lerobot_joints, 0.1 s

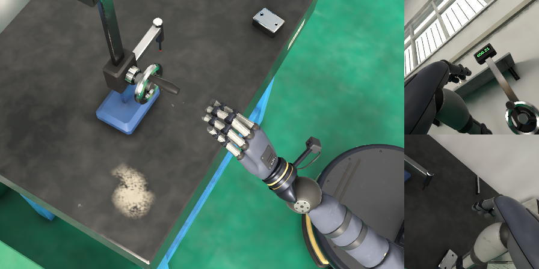R joints 101 10 -77 80 -117 93 -113, 603 32 1143, 0 0 -100, 100 0 0, 96, tips 15 -12 123, 21 106 124, 4 106 125, -13 107 122, -28 104 102. L joints -13 25 20 125 -2 2 34, 515 364 1093, 99 -2 -15, -15 0 -99, 96, tips 15 12 123, 21 -106 124, 4 -106 125, -13 -107 122, -29 -105 102. Torso joints 684. Camera 333 769 2018, 19 -36 -91, -86 -50 2
{"right_j1.pos": 100.5, "right_j2.pos": 9.6, "right_j3.pos": -77.0, "right_j4.pos": 80.2, "right_j5.pos": -117.1, "right_j6.pos": 93.0, "right_j7.pos": -113.1, "right_grip.pos": 100, "right_thumb_x.pos": 14.9, "right_thumb_y.pos": -12.0, "right_thumb_z.pos": 123.1, "right_index_x.pos": 21.1, "right_index_y.pos": 105.6, "right_index_z.pos": 124.2, "right_middle_x.pos": 3.9, "right_middle_y.pos": 106.3, "right_middle_z.pos": 125.3, "right_ring_x.pos": -12.6, "right_ring_y.pos": 106.7, "right_ring_z.pos": 121.6, "right_little_x.pos": -28.2, "right_little_y.pos": 104.3, "right_little_z.pos": 102.2, "left_j1.pos": -12.8, "left_j2.pos": 25.4, "left_j3.pos": 19.7, "left_j4.pos": 125.5, "left_j5.pos": -1.8, "left_j6.pos": 1.6, "left_j7.pos": 34.0, "left_grip.pos": 100, "left_thumb_x.pos": 15.3, "left_thumb_y.pos": 12.3, "left_thumb_z.pos": 122.8, "left_index_x.pos": 21.1, "left_index_y.pos": -105.8, "left_index_z.pos": 124.1, "left_middle_x.pos": 4.0, "left_middle_y.pos": -106.4, "left_middle_z.pos": 125.2, "left_ring_x.pos": -12.5, "left_ring_y.pos": -107.0, "left_ring_z.pos": 121.8, "left_little_x.pos": -28.5, "left_little_y.pos": -104.9, "left_little_z.pos": 101.9, "t1.pos": 684.0}

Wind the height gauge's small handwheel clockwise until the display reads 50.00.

{"done": true}
